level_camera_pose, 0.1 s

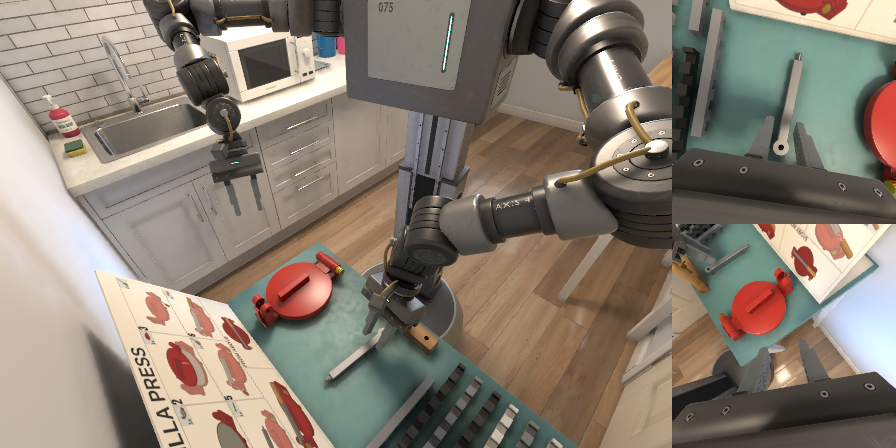R -236 444 565, 15 87 -47, -95 0 -30, 40. L 40 580 307, -34 91 -25, -61 -1 80, 28. Base. Camera 627, -4 67 74, 100 7 0
R441611391515587453405500470040 L510645327466591475439499580028 B500500500

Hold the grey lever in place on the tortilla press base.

L509645328
